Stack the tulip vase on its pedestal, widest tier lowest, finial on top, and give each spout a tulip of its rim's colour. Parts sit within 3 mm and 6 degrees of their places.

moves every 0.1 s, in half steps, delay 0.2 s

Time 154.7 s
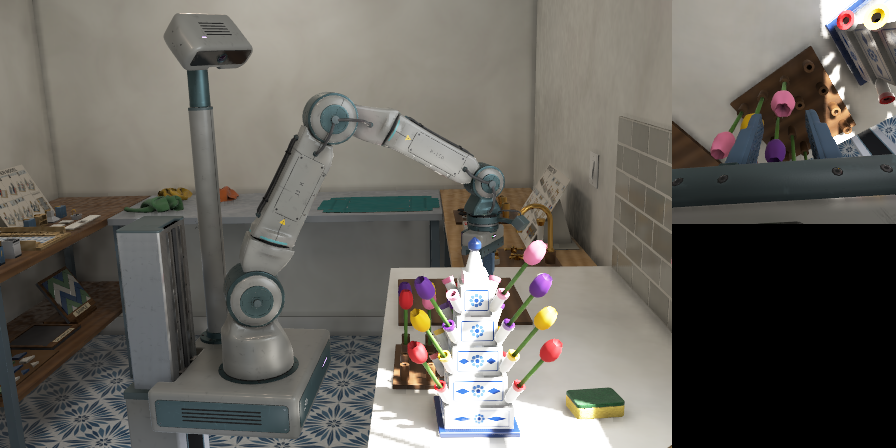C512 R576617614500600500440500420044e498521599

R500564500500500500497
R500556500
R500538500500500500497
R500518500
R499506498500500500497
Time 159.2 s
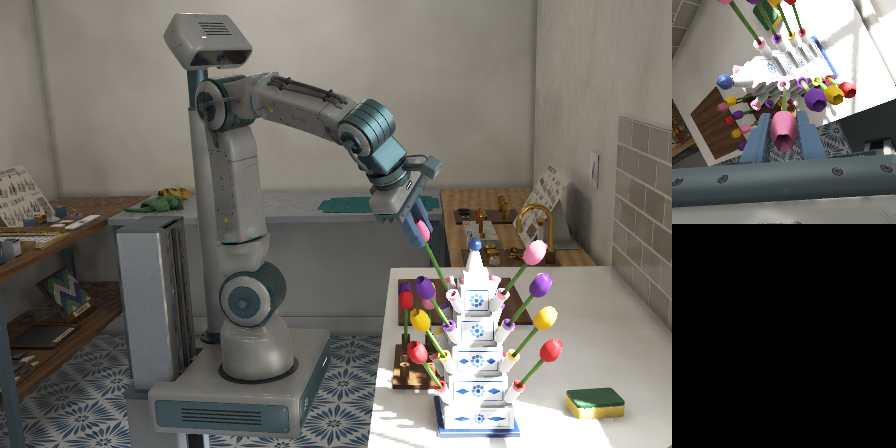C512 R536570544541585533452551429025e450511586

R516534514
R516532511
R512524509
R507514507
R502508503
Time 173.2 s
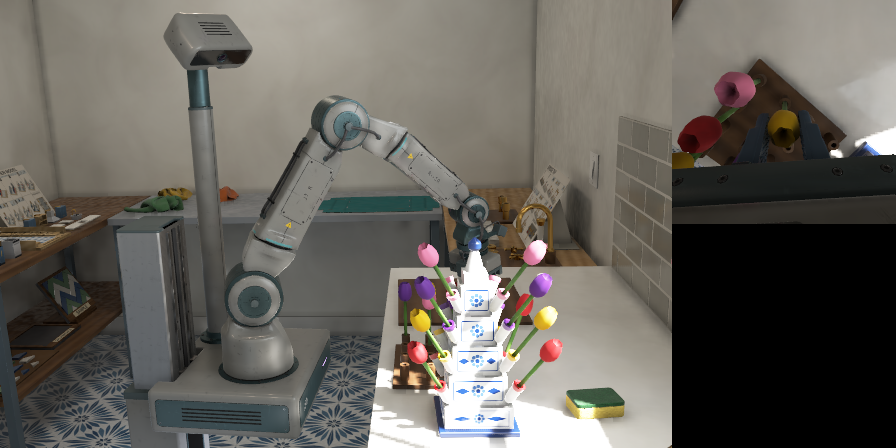C512 R578632628513599511562500422028e503524598

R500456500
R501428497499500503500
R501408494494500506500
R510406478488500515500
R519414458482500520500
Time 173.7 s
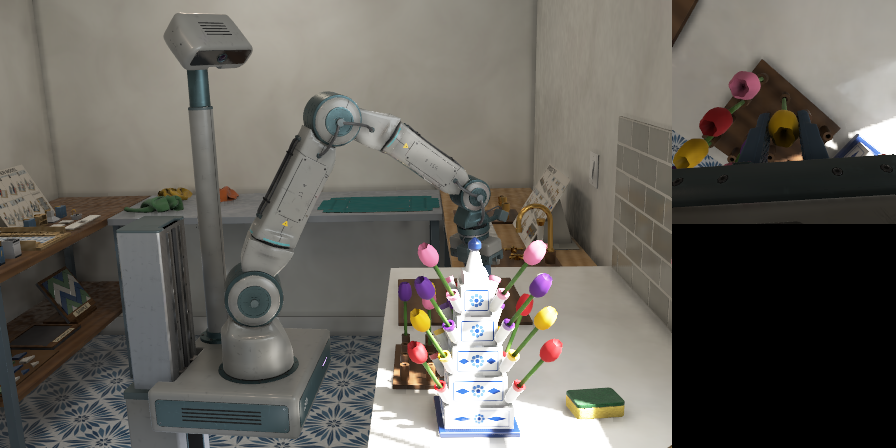C512 R578618628512599509562500422028e497521598

R530432435478500525500
R535446420476500529500
R539458410474500530497
R543468406476500529500
R542476411478500525500
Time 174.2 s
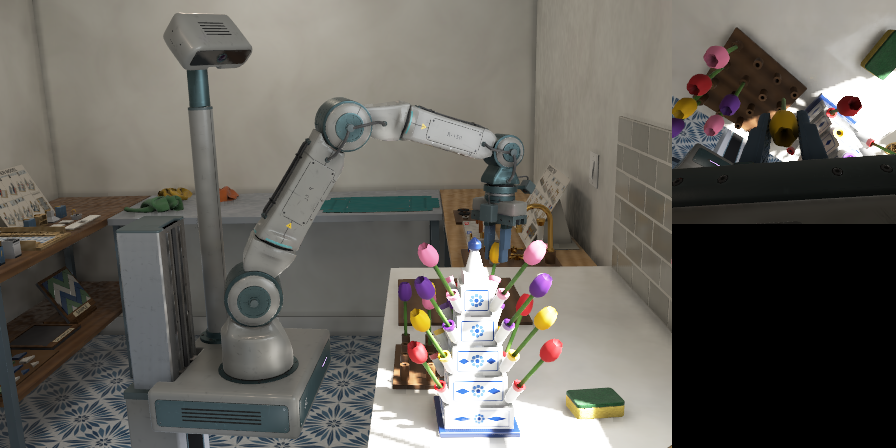C512 R585601613491599491562499422026e505524598

R540484419480500521500
R526498442486500516497
R510512466494500509500
R500512484497500502500
hold
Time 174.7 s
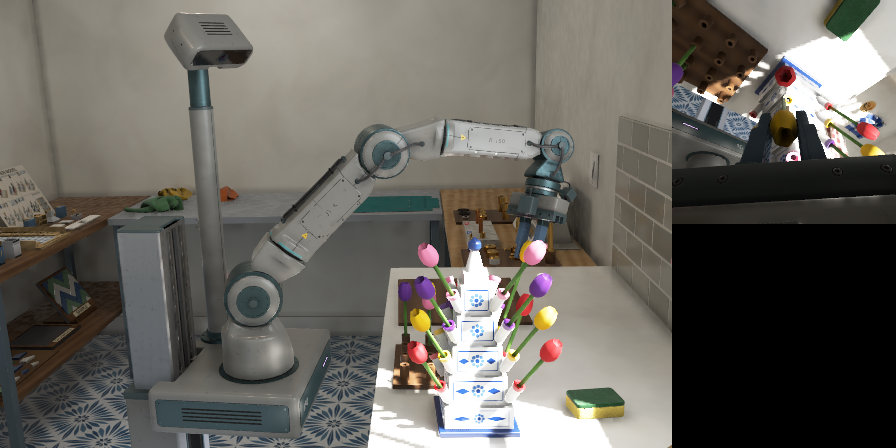C512 R594597593472593475562498422024e523539596

hold
hold
hold
R495510496498500501500
R490520492
R487526489497498499500
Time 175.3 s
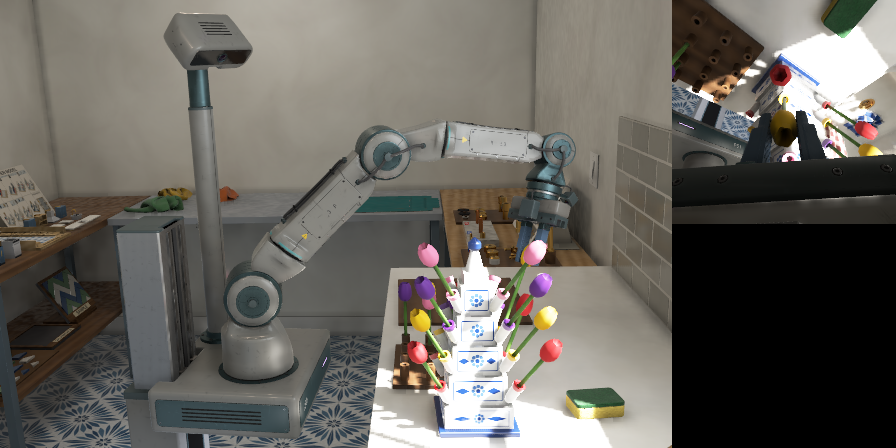C512 R594597593472593475562497422024e523539596

R484530486
R483532487500500500500
R485530488
R489522490
R493514493
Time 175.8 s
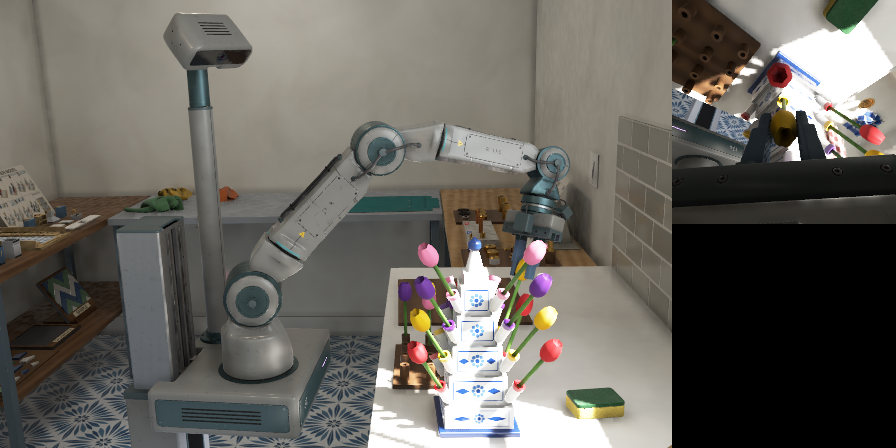C512 R590605590472592473563496422024e521536595

R496508498
hold
hold
R500500500500500500520
hold
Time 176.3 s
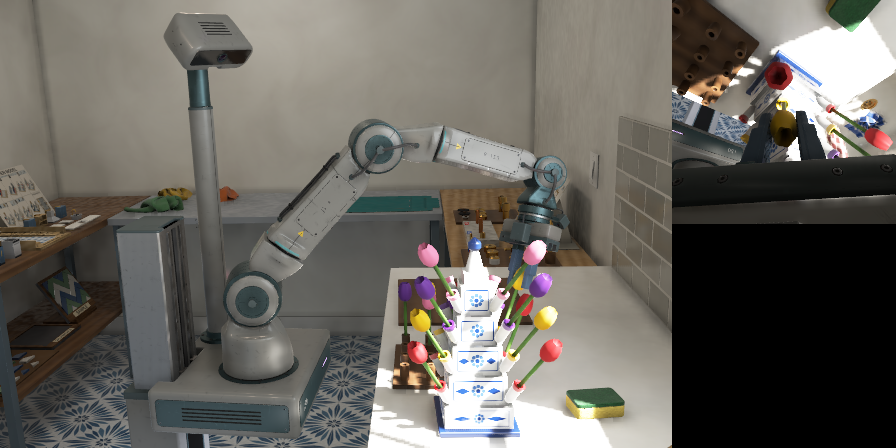C512 R589608588472592473563496422024e520535595

hold
hold
R501488502
R506468506
R509454511
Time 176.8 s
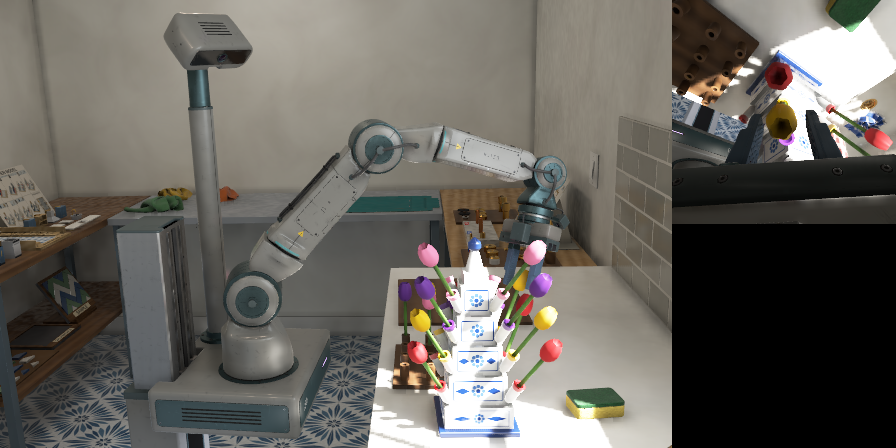C512 R589608588472592473563496422044e520535595

R510450513502500499500
R501458521504502495500
R485470537506506491500
R468482559509510485500
R454498578514512480500
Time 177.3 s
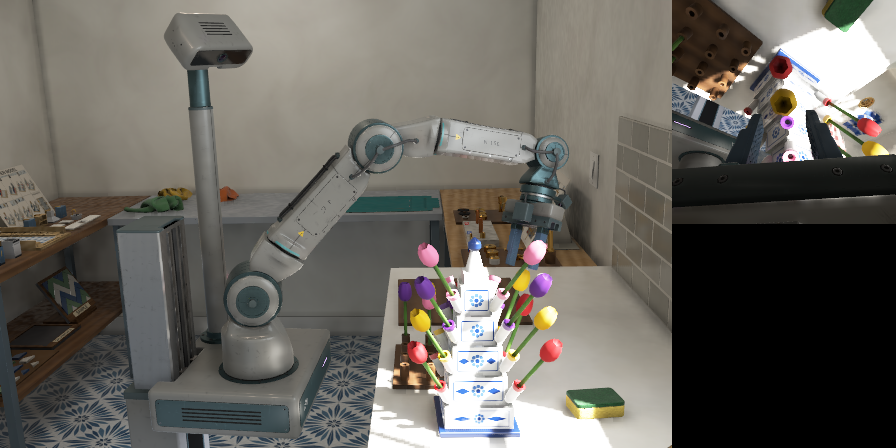C512 R590598591474593475562496422044e519535596

R446514585518514475500
R444524581519514474500
R447532577519514474500
R447540575519516474500
R449548569519514474500
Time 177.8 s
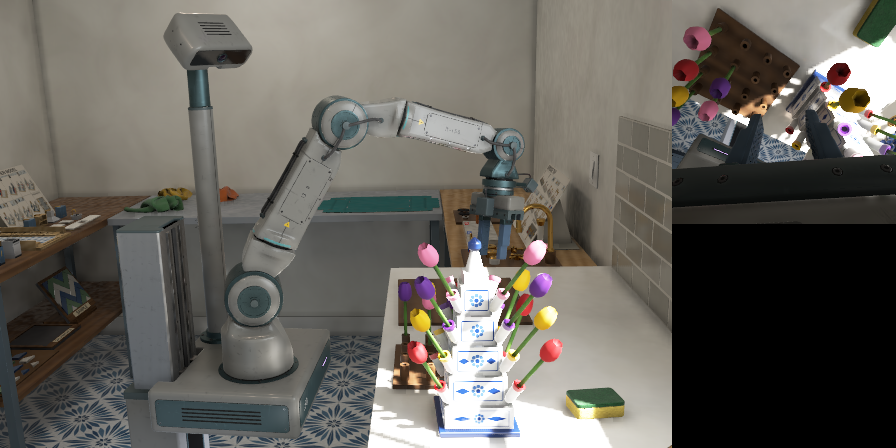C512 R578599611491599489553496415044e501522597

R450554564518512475500
R461554547514512480500
R479548527509508488500
R492534510
R497516502502500499500
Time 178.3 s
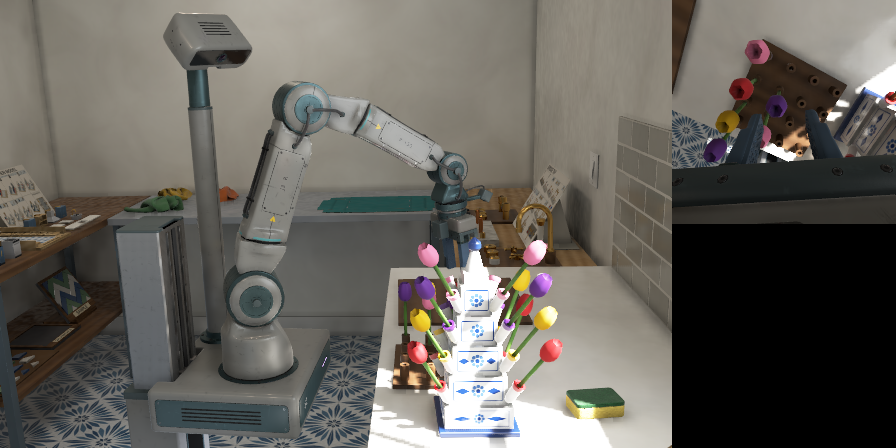C512 R565612628513599505541499409044e484515598

hold
R500498500
hold
R502510499
R500526500
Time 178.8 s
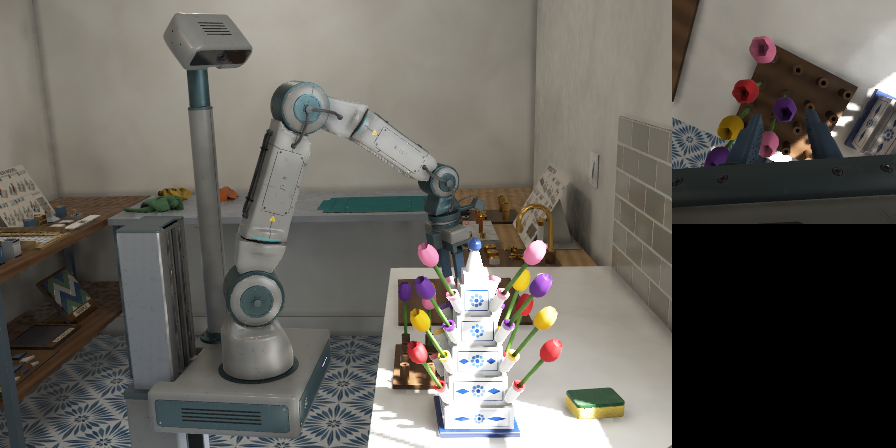C512 R564616630516599507540500408044e484515598

R500544500
R500560500
R500562500500500500497
R500548500
R500528500502500499497
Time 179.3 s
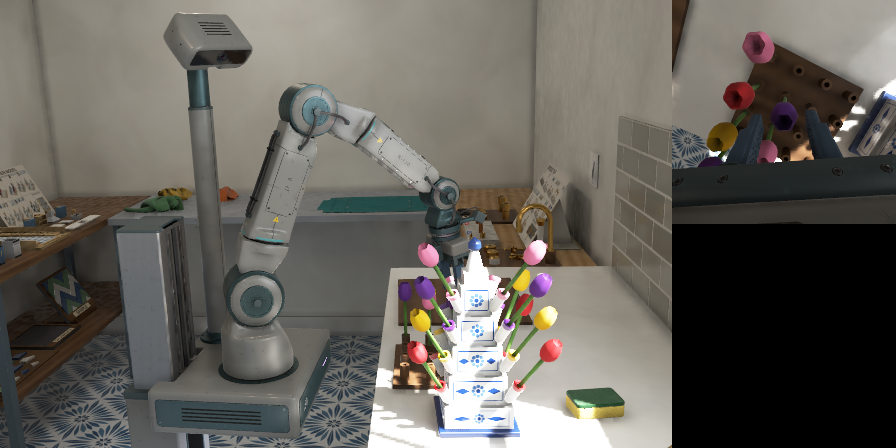C512 R564625630515599507540500408044e489517599

hold
R500502500500500500497
hold
R500500500500500500497
hold
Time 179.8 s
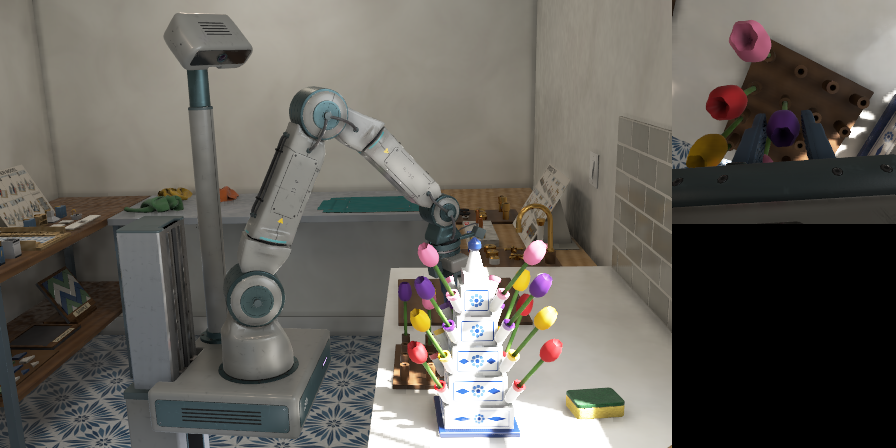C512 R564633630516598507540500408035e493519600

R499498498500500500497
hold
R500500500500500500497
R500500500
R500486500500500500497
R500462500
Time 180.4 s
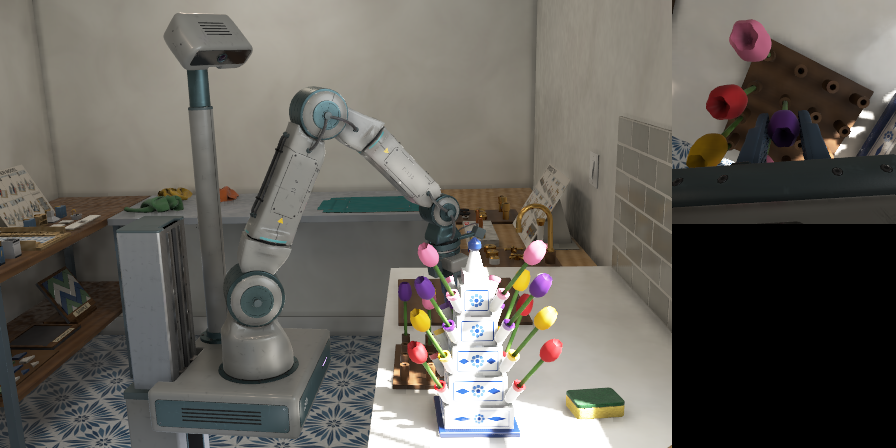C512 R564632630516599507540500408029e493519600

R502436499498502501497
R502416496497504502500
R512408485491506505500
R525408468484510512497
R541416449478516518500
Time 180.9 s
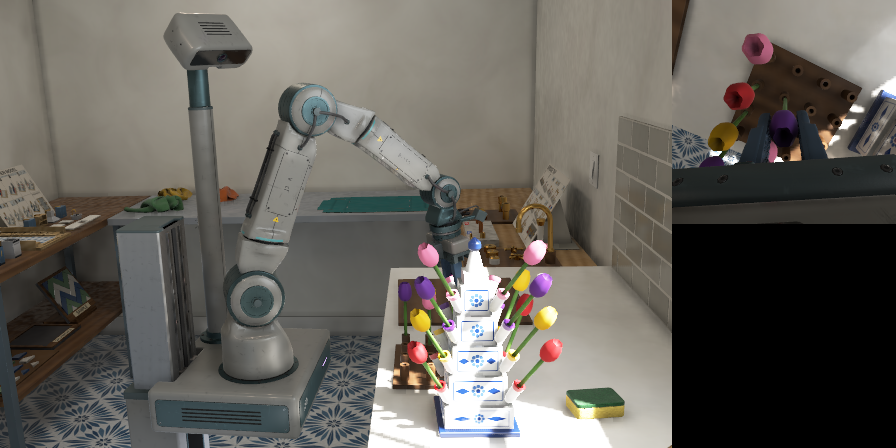C512 R564620630515599506538500408026e486516599

R551428434478518521500
R554438424476518522500
R558442418473520521500
R559446417473520521497
R559450417475518520500
